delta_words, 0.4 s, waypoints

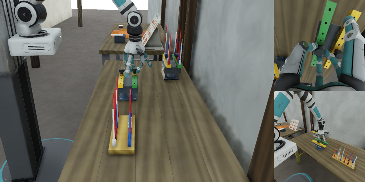R -6 405 1153, 0 100 0, -78 0 63, 24, tips 0 -21 147, 95 -31 142, 11 15 148, -12 17 147, -96 -31 142. Base. Camera 561, 1 42 91, 100 -2 0

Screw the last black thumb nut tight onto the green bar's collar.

R right 0 cw 48 close 13t500507496i499500501m496495498r502496498l499500499 B500500500
